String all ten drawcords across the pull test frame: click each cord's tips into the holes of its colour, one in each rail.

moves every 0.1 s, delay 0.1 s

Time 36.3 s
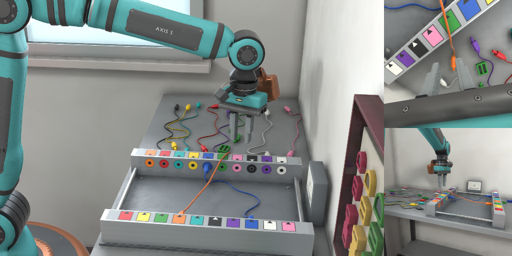C524 R533642549500600500414500550027

R513505525
R506502513
hold
R499499501500500500500
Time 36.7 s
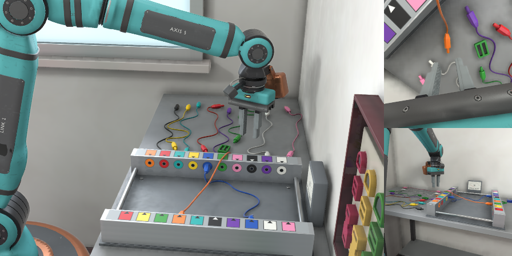C524 R539645560500600500415500553027

hold
hold
R495507494500503500500
R490517488500507500500
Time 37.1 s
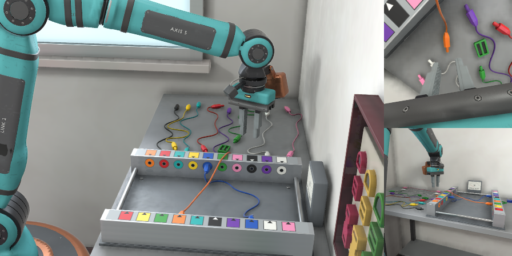C524 R539645560500600500415500553027

R486533484500511500500
R486542484500513500500
R490541489500510500500
R494531494
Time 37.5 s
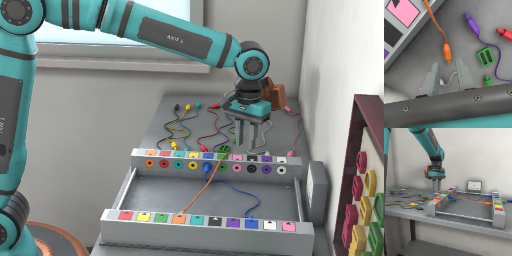C524 R535653556500600500421500561027

R497517498
R499507499500501499500
hold
R499499500500500500473
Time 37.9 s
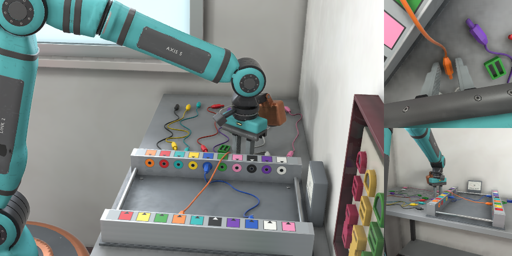C524 R534662555500600500424500565027

R499499500500500500500
hold
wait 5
R499499498
hold
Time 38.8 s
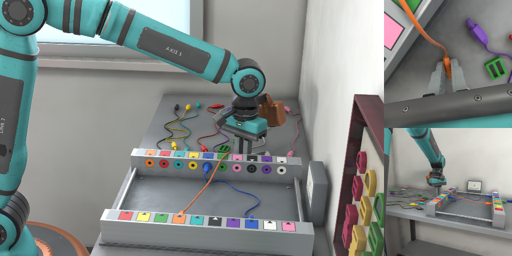C524 R534662555500600500424500565012

hold
hold
R499499499
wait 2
R499490500
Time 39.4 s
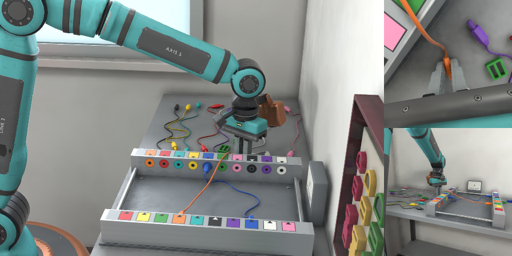C524 R534662554500600500424500565012

R498479499
R497459499500497500500
R493445496500494500500
R480442490500490500500
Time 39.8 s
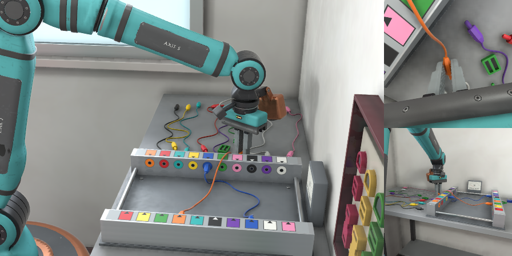C524 R534654554500600500423500564012

R465450482500487500500
R450466474500485500500
R441482469500484500500
R437493466500484500500
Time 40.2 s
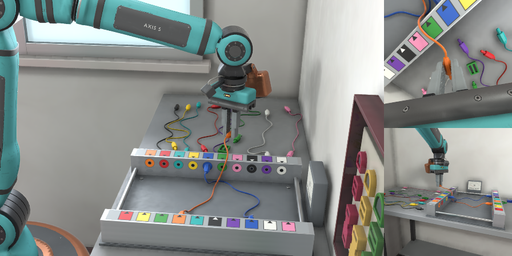C524 R523639548500600500415500552012

R435498465500484500500
R434499465500484500500
R434499466499484501500
R434499466499484501500
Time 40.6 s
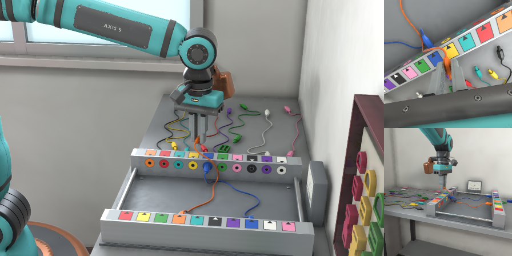C524 R502639537501600501407501536012

R435500466499484501500
R438508468500485500500
R444518472500486500500
R459531483500489500500
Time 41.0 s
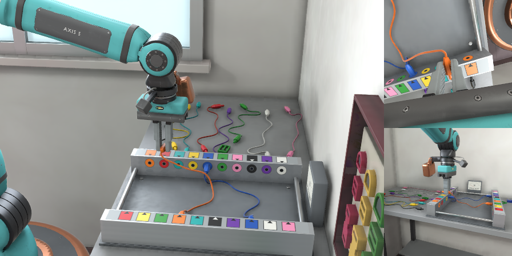C524 R482640526501600501402501518012

R475539493499493501500
R490534503
R497523509
R499510509
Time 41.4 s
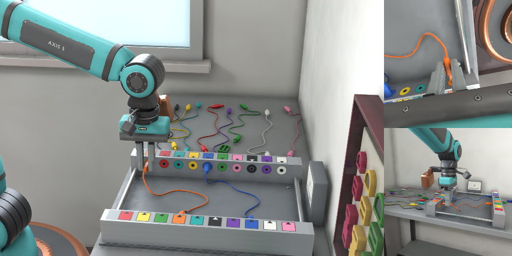C524 R474651524500600500401500511012

hold
hold
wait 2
R500499501
R500499504
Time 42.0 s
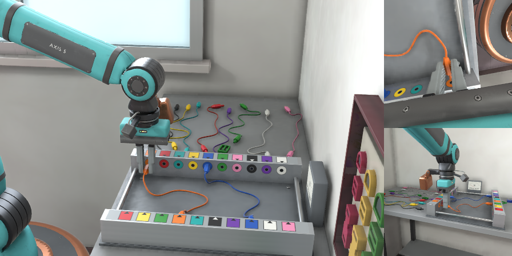C524 R473653525500600500401500511012

R500499506
R500498507
R500498507
R500499507
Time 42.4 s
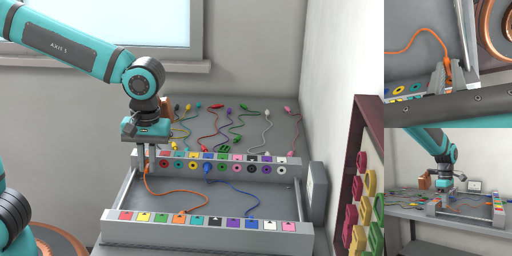C524 R474653527500600500401500510012

R500499508
R500499508
R500499509
R500499509
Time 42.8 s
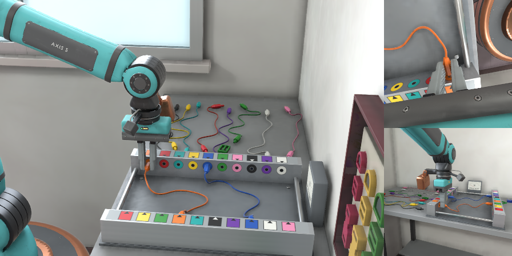C524 R474653529500600500401500511012

R500499509
R500499509
R500499509
R499499501
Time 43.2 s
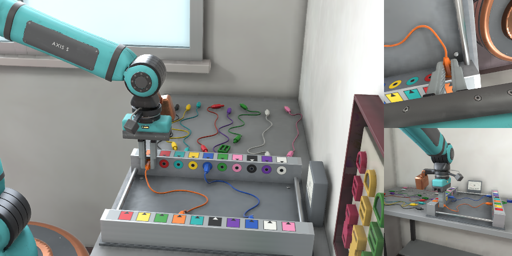C524 R474653531500600499401500511012

hold
hold
hold
hold
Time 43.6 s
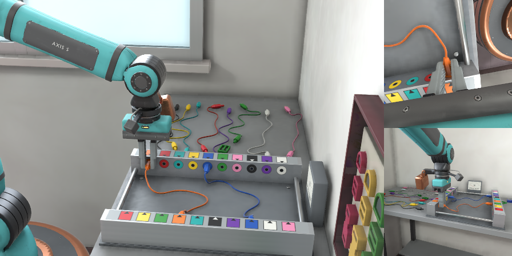C524 R474653531500600499401500511012

hold
R499499501500500500500
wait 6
R499499500
R499499500500500500512
hold
hold
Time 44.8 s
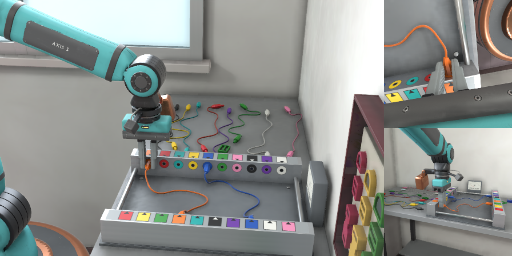C524 R474653531500600499401500511024

hold
R500497500
R500488498501500500500
R504476497501500500503
R514464498
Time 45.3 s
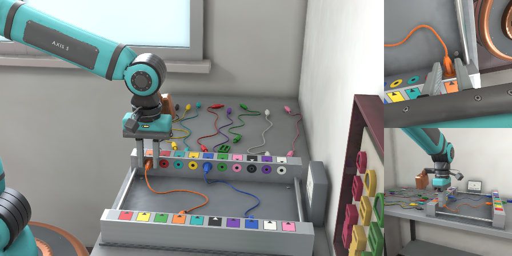C524 R474651530500600500401500511024

R527460504
R544470513500499500500
R557484522
R565496529
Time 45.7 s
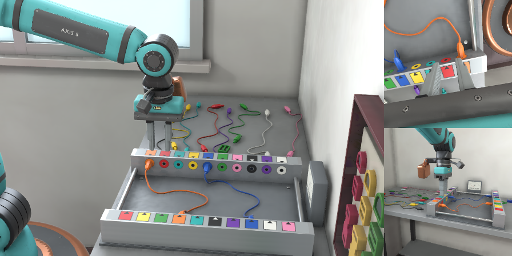C524 R484640532500600500401500510027

R568501532500499500500
R568502532
R568502532500499499500
R569502532500499499500
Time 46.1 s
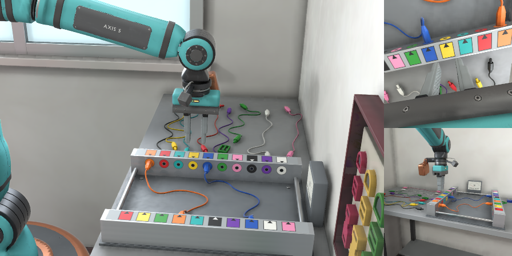C524 R506640542499600500400499509027

R569503532
R569504533
R568507532501499499500
R566512532
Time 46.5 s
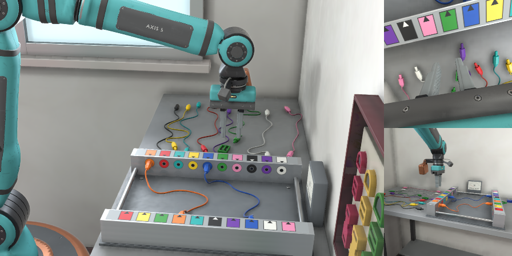C524 R528641552499600500400499509027

R562516530
R551518526500499500500
R538516519
R521510511
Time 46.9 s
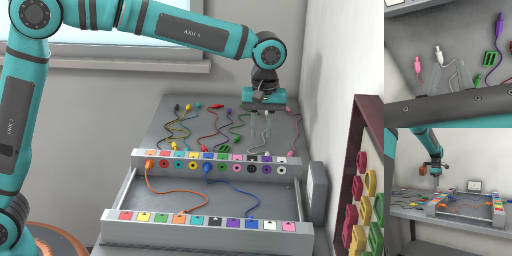C524 R548647562499600500400499508027

hold
hold
hold
hold
R499506497500501499500
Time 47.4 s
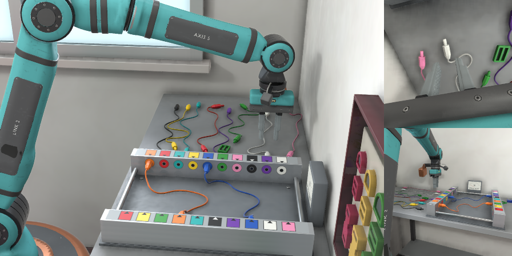C524 R552649564499600500400499507027

R499514495500502499500
R498525493500503500500
R499531494500503500500
R499529496500503500500
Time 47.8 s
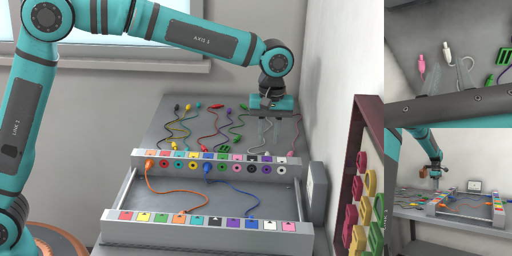C524 R552653563500600500400500509027

R499522498
R498512499
R499505500
R499501500
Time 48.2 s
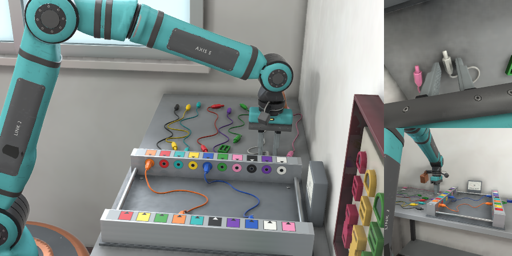C524 R552661562500600500401500512027

R499499500500500500473
hold
hold
hold
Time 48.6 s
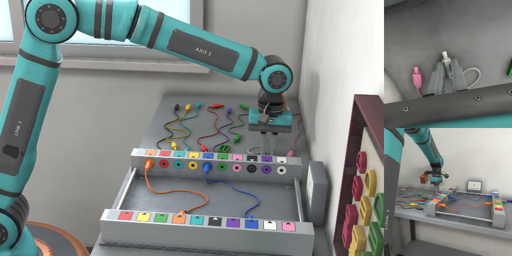C524 R552662562500600500401500512013

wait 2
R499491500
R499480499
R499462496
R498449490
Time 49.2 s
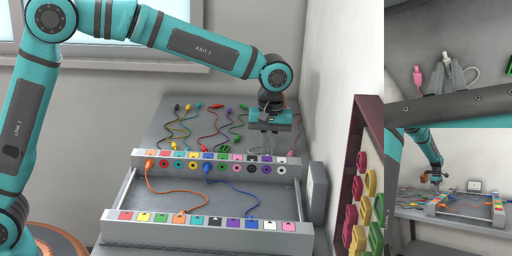C524 R552660562500600500401500512012

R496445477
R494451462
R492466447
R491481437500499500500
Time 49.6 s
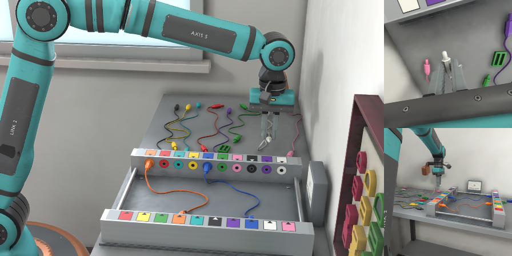C524 R551644556500600500401500511012

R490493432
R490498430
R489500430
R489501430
